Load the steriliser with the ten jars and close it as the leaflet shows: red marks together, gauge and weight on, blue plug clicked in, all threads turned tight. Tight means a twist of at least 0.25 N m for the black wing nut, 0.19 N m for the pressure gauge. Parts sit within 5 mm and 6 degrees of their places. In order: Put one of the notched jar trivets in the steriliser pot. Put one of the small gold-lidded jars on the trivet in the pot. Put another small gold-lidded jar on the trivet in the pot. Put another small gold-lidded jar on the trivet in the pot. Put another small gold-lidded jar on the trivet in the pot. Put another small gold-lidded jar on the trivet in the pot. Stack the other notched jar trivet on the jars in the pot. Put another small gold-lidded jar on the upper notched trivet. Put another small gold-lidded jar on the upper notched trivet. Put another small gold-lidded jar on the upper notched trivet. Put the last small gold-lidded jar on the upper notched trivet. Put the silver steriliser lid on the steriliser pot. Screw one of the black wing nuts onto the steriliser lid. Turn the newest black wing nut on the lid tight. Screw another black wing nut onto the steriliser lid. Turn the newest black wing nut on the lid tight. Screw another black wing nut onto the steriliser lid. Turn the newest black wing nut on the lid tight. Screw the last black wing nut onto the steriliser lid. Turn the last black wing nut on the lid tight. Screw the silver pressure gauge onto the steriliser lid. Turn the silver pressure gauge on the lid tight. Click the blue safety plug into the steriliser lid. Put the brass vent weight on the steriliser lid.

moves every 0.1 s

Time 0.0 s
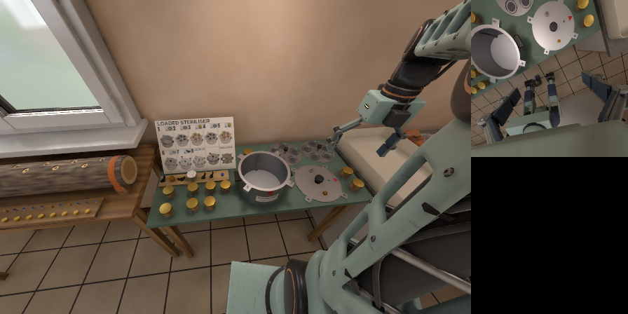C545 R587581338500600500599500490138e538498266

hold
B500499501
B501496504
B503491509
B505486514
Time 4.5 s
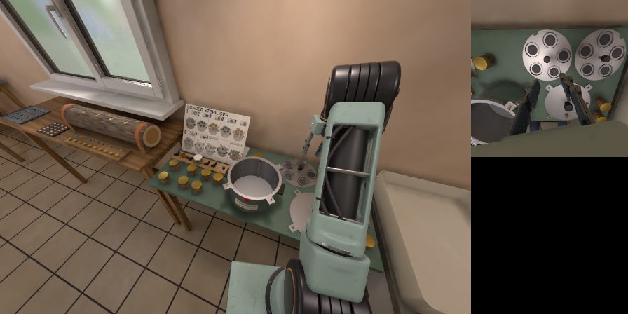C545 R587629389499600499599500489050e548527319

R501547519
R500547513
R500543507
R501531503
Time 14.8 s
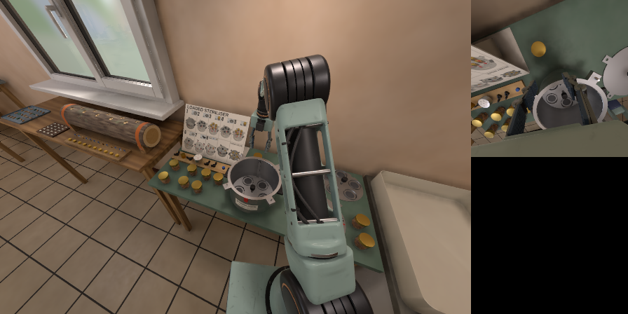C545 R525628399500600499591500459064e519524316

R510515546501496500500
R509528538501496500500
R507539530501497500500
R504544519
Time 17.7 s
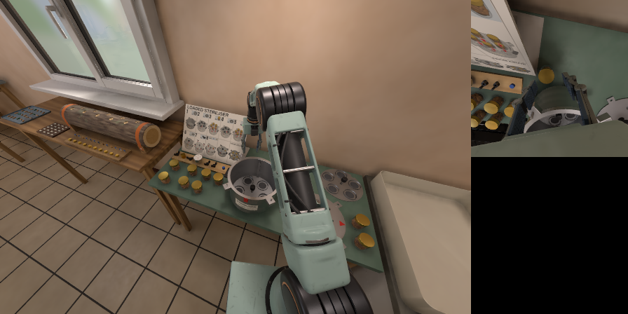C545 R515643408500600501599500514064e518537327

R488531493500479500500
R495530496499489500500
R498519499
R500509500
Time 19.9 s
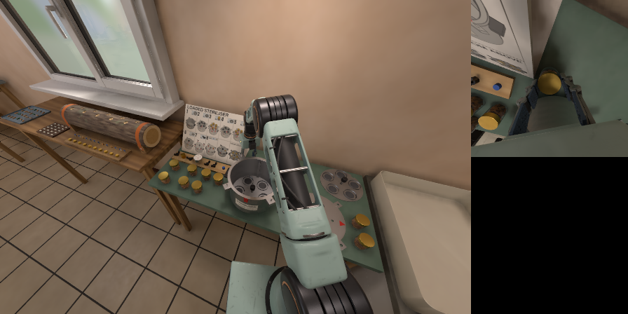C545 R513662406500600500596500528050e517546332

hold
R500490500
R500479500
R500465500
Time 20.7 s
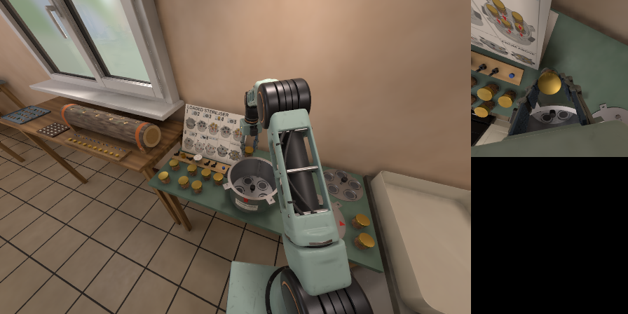C545 R513638406500600500596500528050e519533325

R499453484500498500500
R499459475499498500500
R499464467499497500500
R499473460499496499500
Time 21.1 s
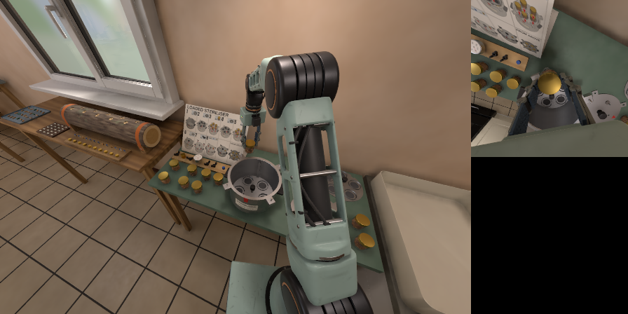C545 R513619395500600501595500531050e520519312

R499483457499496499500
R499503463499497500500
R499519472499498500500
R499523485499498500500
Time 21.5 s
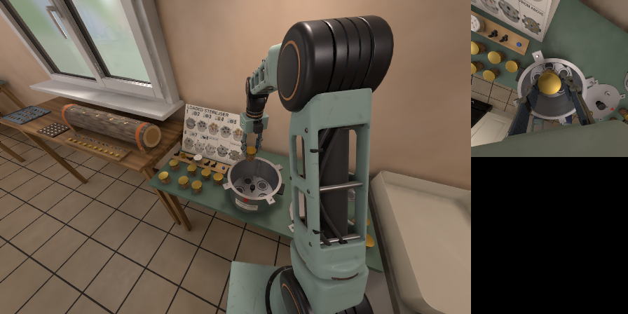C545 R513619379501600501593499536050e521511301

R499516495
R500508499
hold
hold
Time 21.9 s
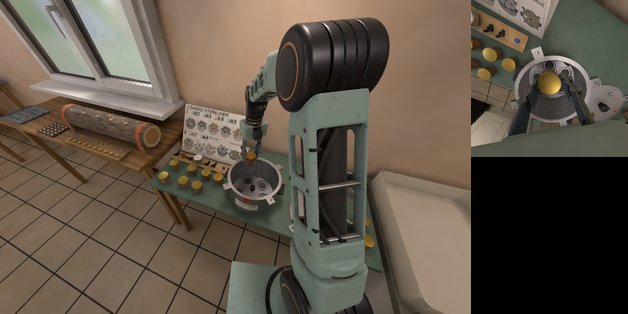C545 R512624378500600500593500537050e521511301

hold
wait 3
R500510500e495504503
R500522500
R500536501
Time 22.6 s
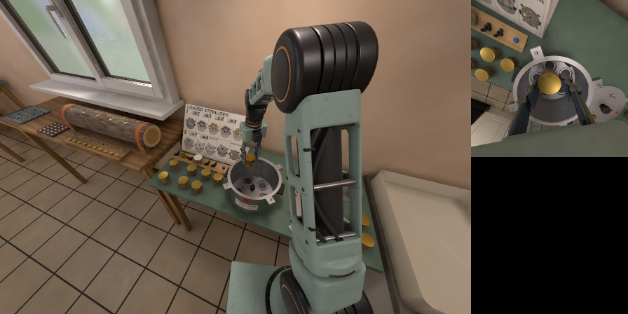C545 R512628378500600500593500537050e519513303

R500544500
R500550500
R500548500
R501540500
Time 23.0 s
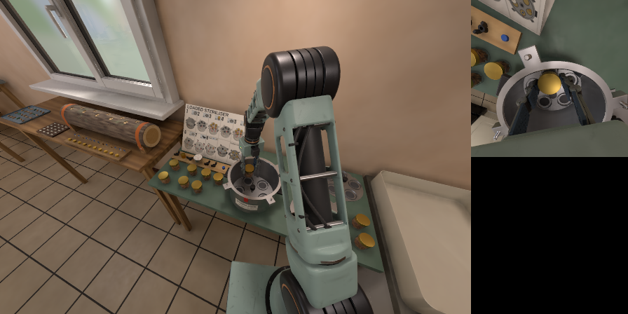C545 R512649378501600499593500537050e518521313

R500530500
R500519500
R500511500
R500505500
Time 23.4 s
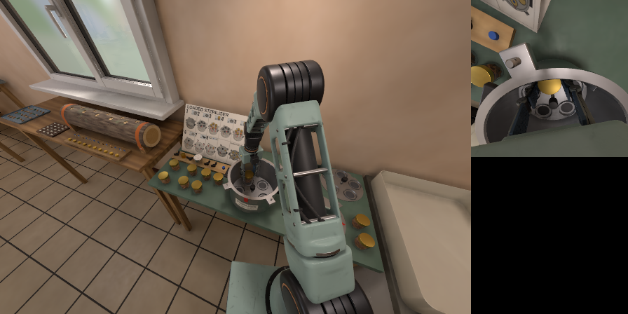C545 R513659378501600500593500537050e517525317

hold
hold
R500500500500500500513
hold
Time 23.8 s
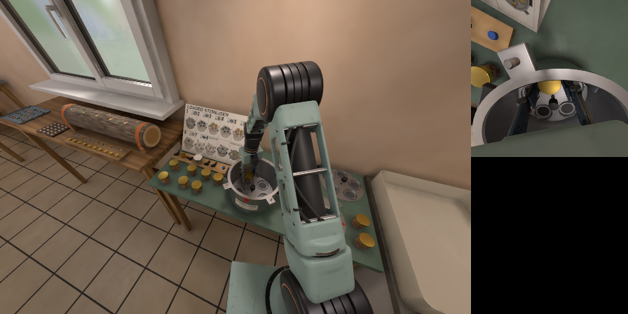C545 R512659378500600500593500537053e517525318

hold
hold
hold
hold
R500490500
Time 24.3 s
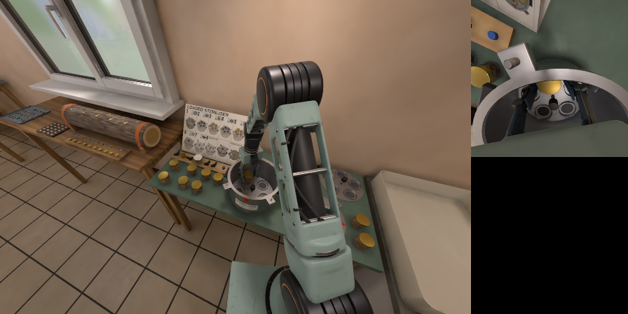C545 R512659378500600500593500537064e517525318

R500478500
R499464500
R497456500
R491452501500499500500
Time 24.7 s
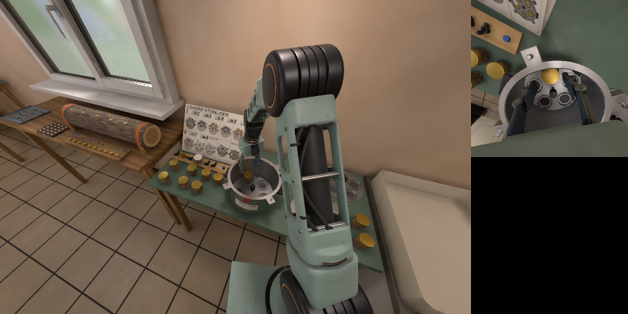C545 R511642378500600501593499537064e518519311

R482454502
R470464503499498500500
R460475505499497500500
R454488506499496500500
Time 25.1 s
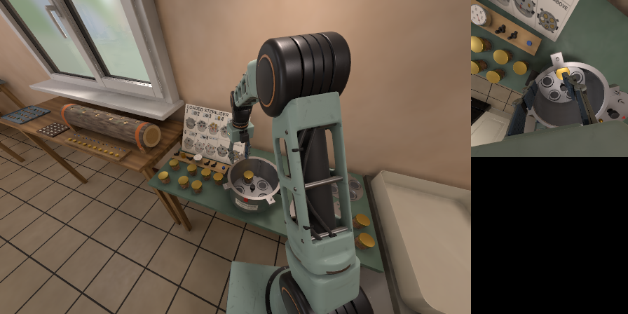C545 R497628380500600500592500540064e515515305

R450498506500496500500
R449504506500496500500
R449507506500496500500
R451511506500496500500
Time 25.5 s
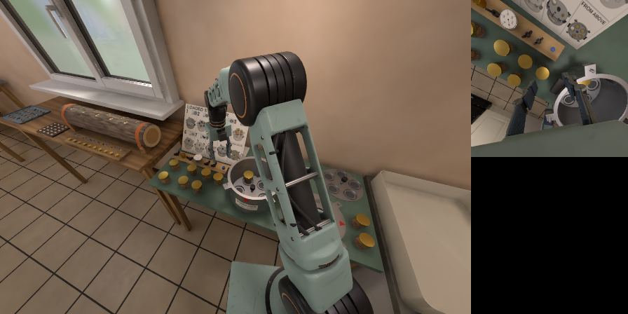C545 R475630383501600500589499546064e506521309

R453515506500496501500
R457524506500497501500
R464532505501498501500
R476539503501498501500
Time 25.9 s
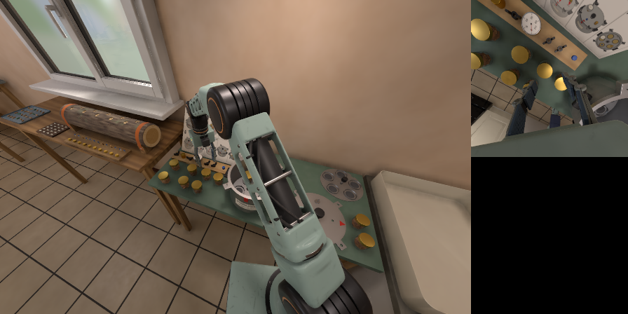C545 R458641385501600500587500550064e496532315

R487540502e485521509
R495531501e490515506
R498519500
R501508500
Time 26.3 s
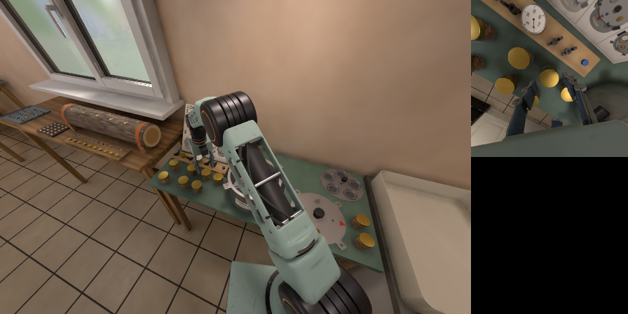C545 R455653385500600500586500550064e491539318

hold
hold
R500500500
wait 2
R499506499
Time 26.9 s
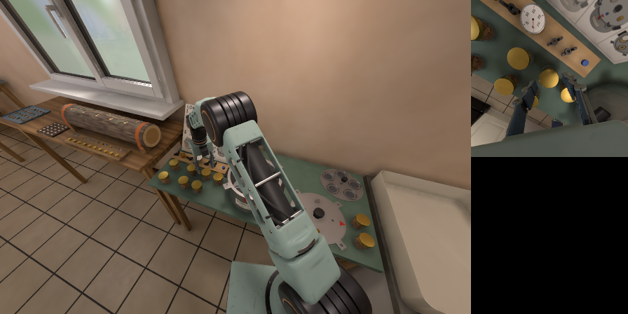C545 R455653385500600500586500550064e491539318

R498512498
R499516498
R500516500
R500513500
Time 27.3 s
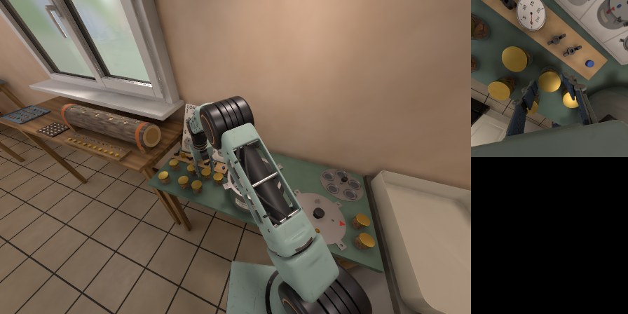C545 R455660385500600500586500550064e490542319

R500509500
R500505500
hold
hold
R500499500500500500477
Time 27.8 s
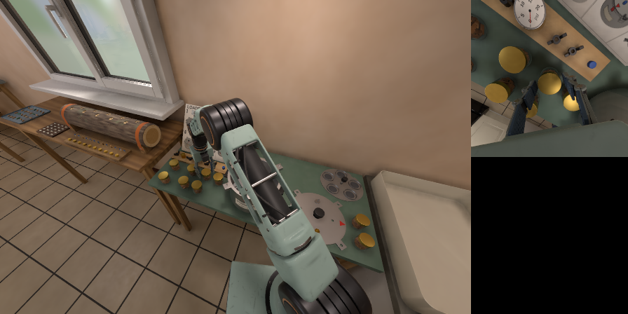C545 R455662385500600500586500550064e490543320

hold
hold
hold
hold
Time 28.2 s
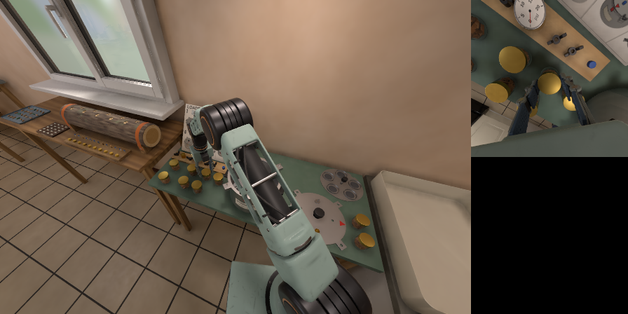C545 R455662384500600500586500550051e490543320

hold
hold
hold
R500490500
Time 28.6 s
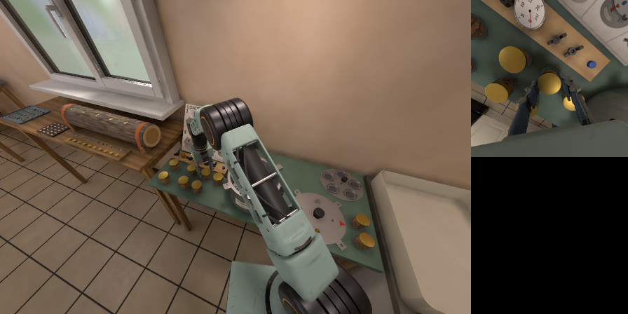C545 R455662384500600500586500550050e490543320

R500477500
R500463499
R502454498
R508449497500499499500
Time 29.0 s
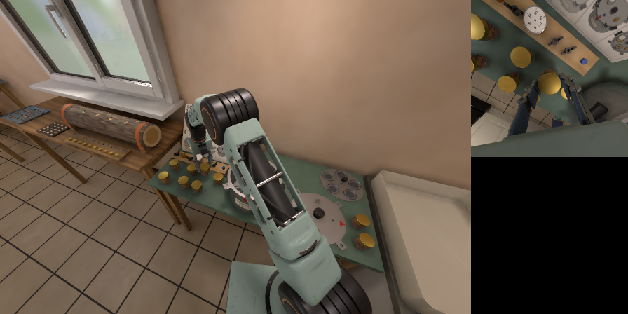C545 R455647384500600501586500550050e492535316

R514450494500498499500
R522456490499497500500
R530460486499496500500
R537468483499495500500
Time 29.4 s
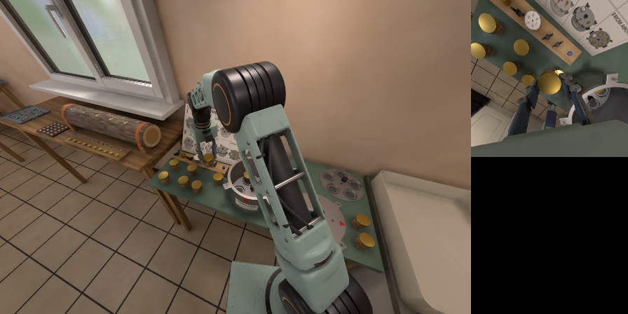C545 R465627380500600501584500554050e501522308

R541476481499494499500
R545483480500493499500
R546486479500493499500
R547487478499494500500
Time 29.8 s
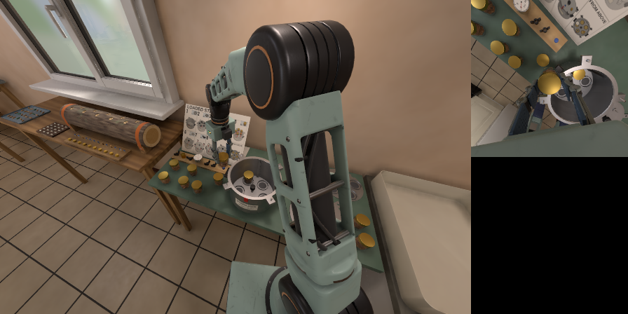C545 R484619371500600501578499562050e512510297

R547488479499494500500
R547488479499494499500
R546487479499494499500
R546487479499493499500
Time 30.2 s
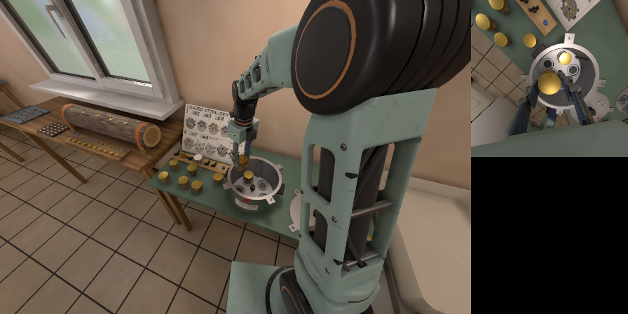C545 R504613362500600501572500569050e523503285

R547489479499493499500
R547494479500494499500
R544502480500494499500
R534518485499495499500
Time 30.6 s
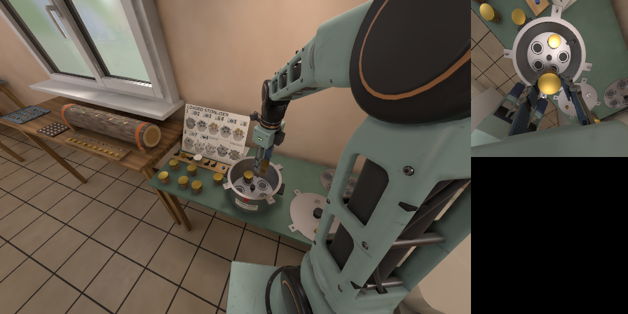C545 R524611353500600501565499576050e529499275

R522531490499497500500
R511530496
R504520499
R500509500
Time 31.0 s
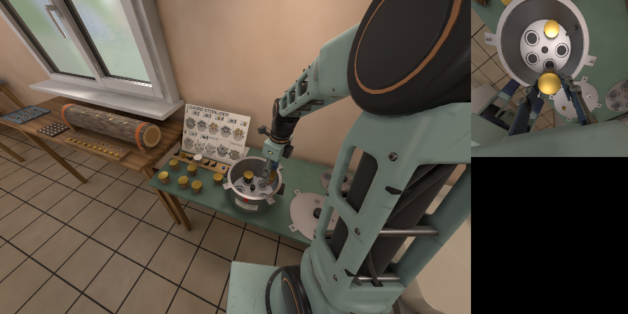C545 R531623350500600500563500578050e530500279

hold
hold
R500499500
hold
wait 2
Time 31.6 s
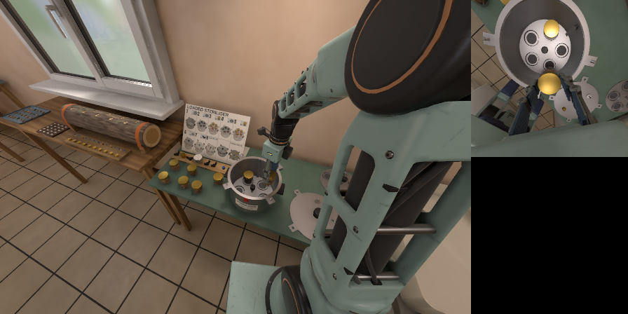C545 R531623350500600500563500578050e530500280

R500510500
R500522500
R501535500
R501544500
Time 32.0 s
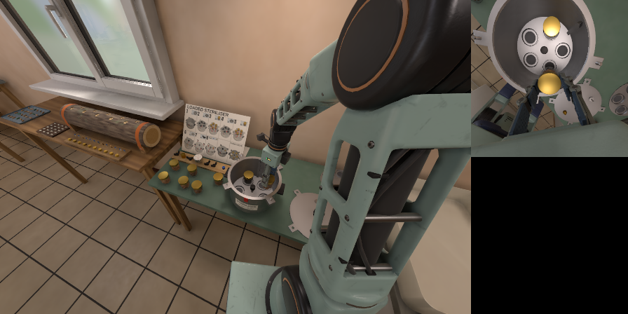C545 R531632350500600500563500578050e529503286

R500549500e494516535
R500548500
R500540500
R500530500
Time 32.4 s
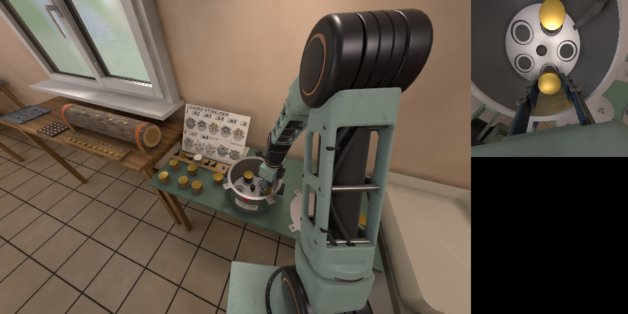C545 R531653350500600499563500578050e528510301

R500519499
R500512499
hold
R500501500
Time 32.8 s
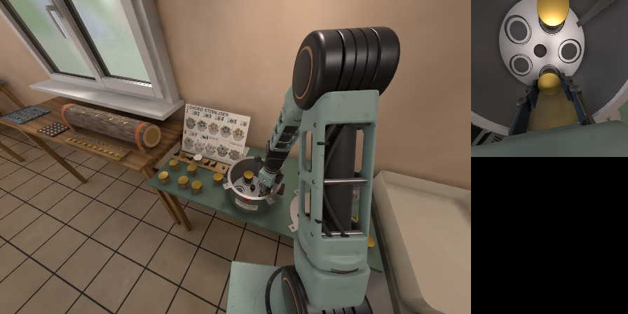C545 R531659350500600500563500578050e528513305

hold
hold
R500500500500500500514
hold
hold
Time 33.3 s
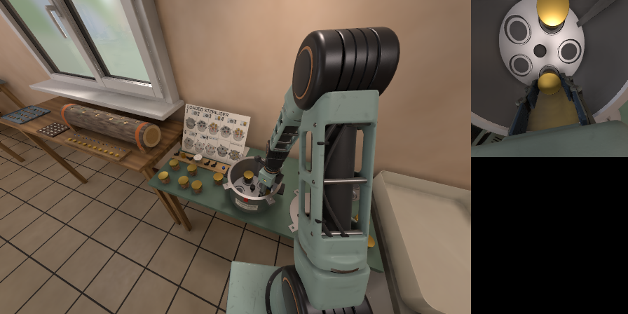C545 R531659350500600500563500578056e528513305

hold
hold
hold
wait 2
R500489500
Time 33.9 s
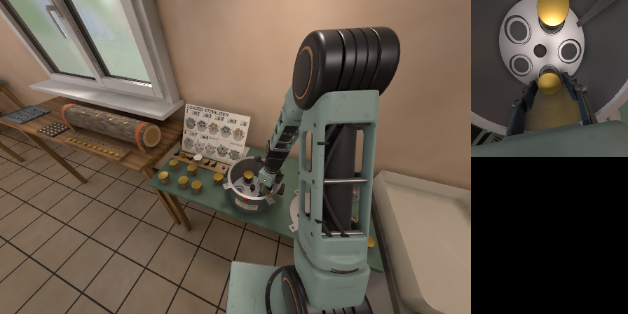C545 R531659350500600500563500578064e528513305

R499476500
R497462501
R494454503
R486452507
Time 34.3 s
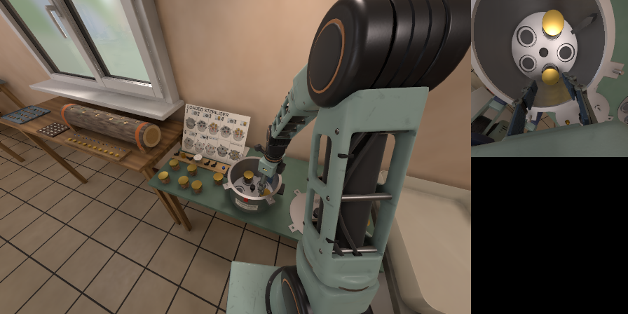C545 R529641351500600500563500578064e528506294

R477456512
R466467517
R457479521
R452491522499499500500
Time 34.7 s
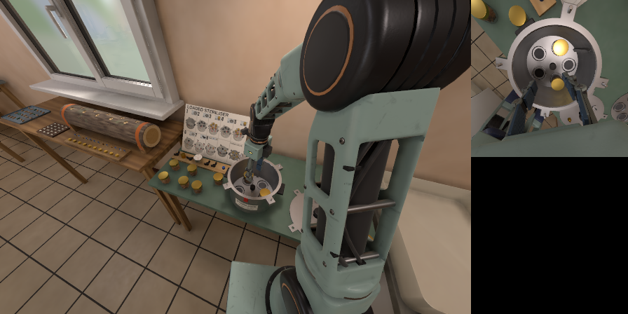C545 R513628359500600500563500578064e524504289

R450497522
R449500518
R448501515
R447501511501499500500
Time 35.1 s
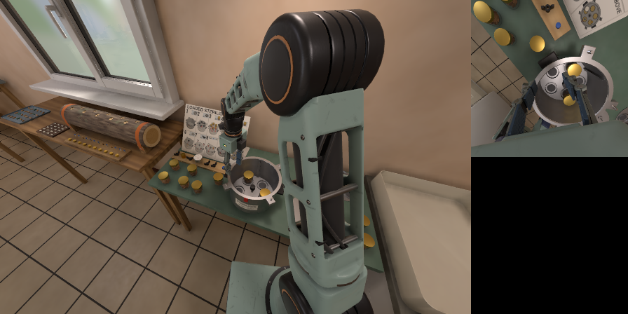C545 R490628366501600499562500578064e515509296

R447501507
R446501502e475511506
R446501498500499501500e474511504
R447505496
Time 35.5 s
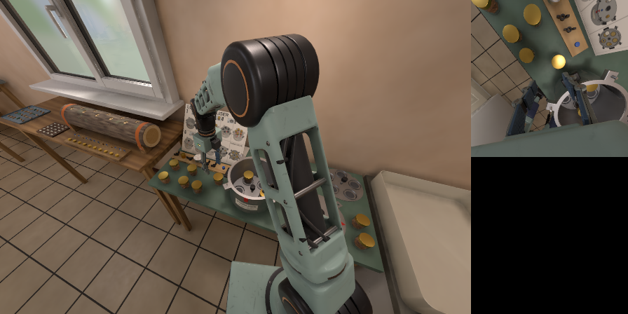C545 R466629367501600500561500579064e504515300

R450511495
R455523495
R463533496
R475542497
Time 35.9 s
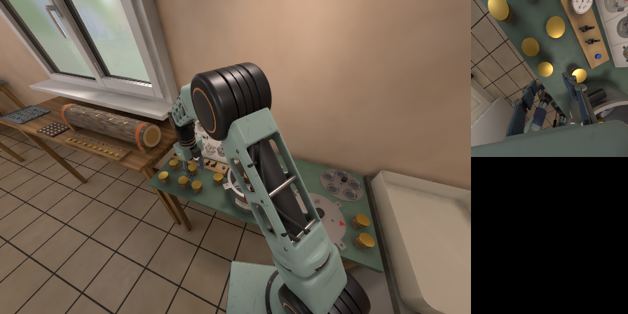C545 R448640365501600500561500579064e493523304

R486544498
R495534499501499501500
R499521500
R500509500
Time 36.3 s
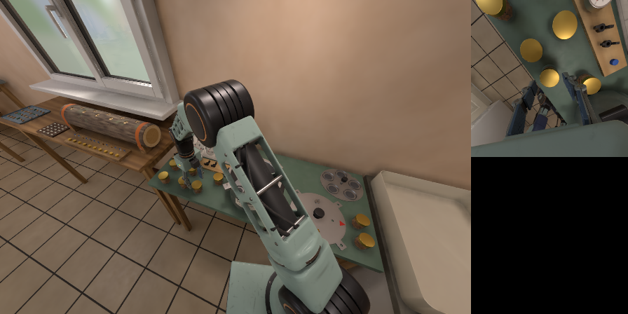C545 R446653364501600500560499580064e488530308

hold
hold
hold
hold
R500506500
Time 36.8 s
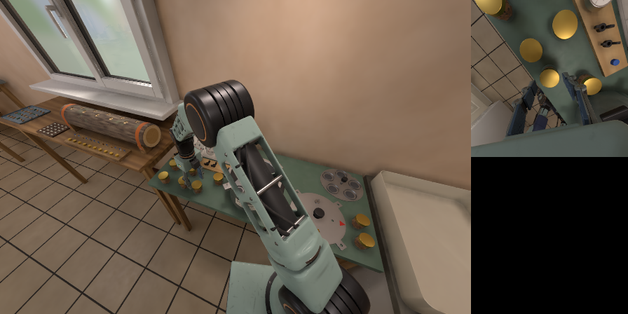C545 R446653364500600500560500580064e488530308

R500512500
R500517500
R500516500
R500514500
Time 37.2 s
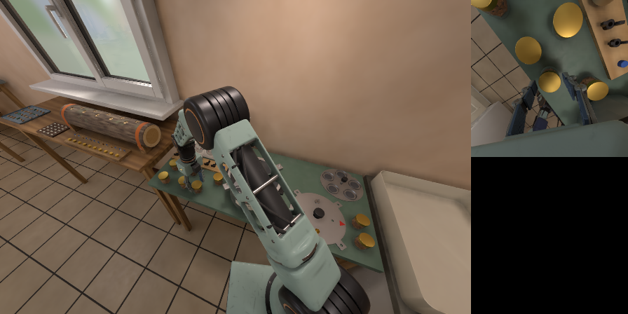C545 R446660364501600500560500580064e487533310

R500509500
R500504500
hold
R500500500500500500477
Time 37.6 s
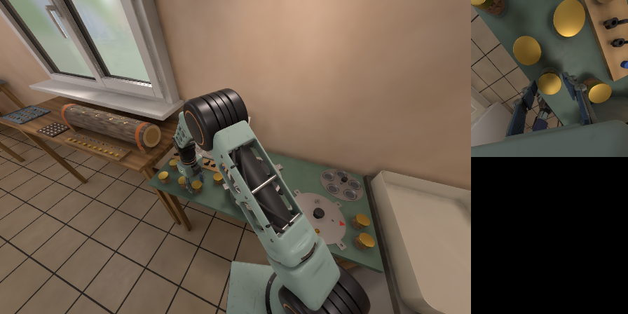C545 R446662364501600500560500580064e486535311

hold
hold
hold
hold
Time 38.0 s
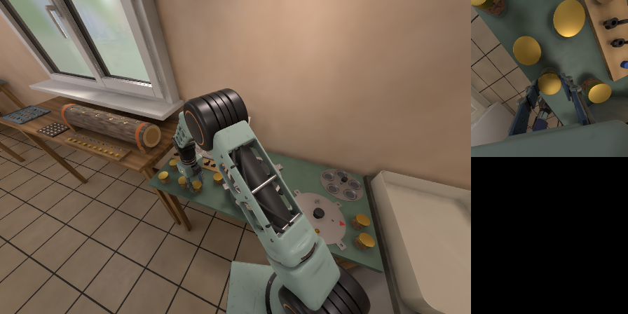C545 R446662364500600500560500580051e486535311

hold
hold
hold
R501490500
R501478500
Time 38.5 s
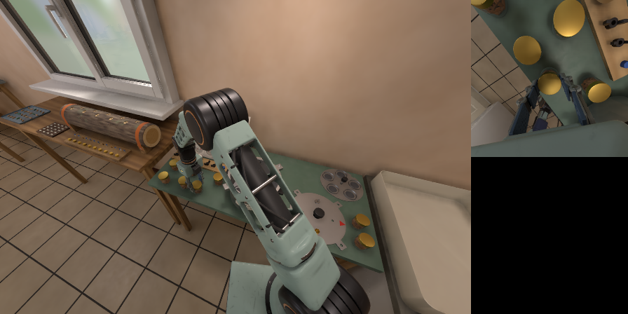C545 R446661364501600500560500580050e487534310

R504463500500499500500
R508455500500498500500
R515452500500495500500
R522453499499493500500
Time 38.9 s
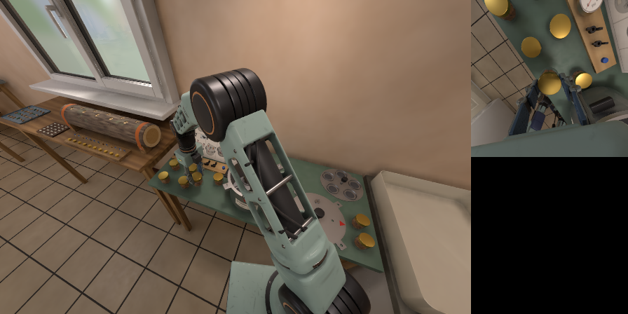C545 R450642364500600501557499582050e493524305

R530458498499491500500
R536464498499488499500
R542470499500486499500
R545474499500486500500
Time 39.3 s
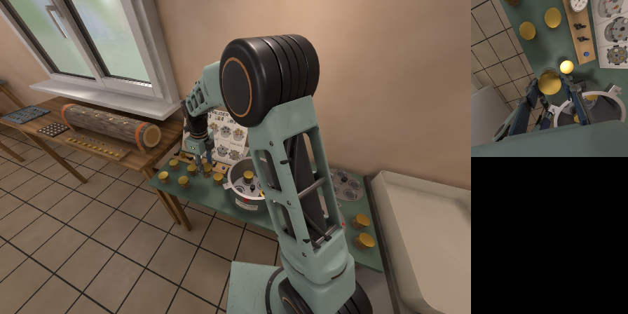C545 R465626363500600501542499591050e506513298

R547477498499486500500
R548478498499485499500
R547480498500484499500e520487483
R546484498500485499500
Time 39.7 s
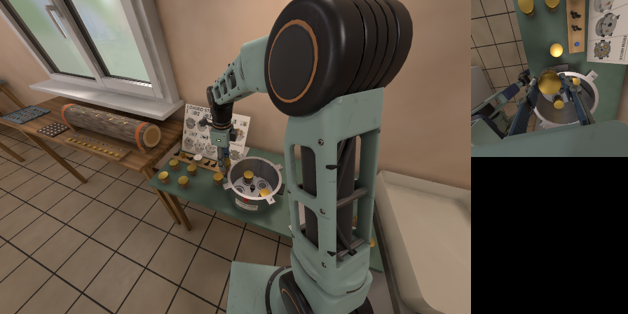C545 R486617363500600500520500598050e517506291

R540501499500488499500
R531518500499490499500
R517522500
R506517500500498500500
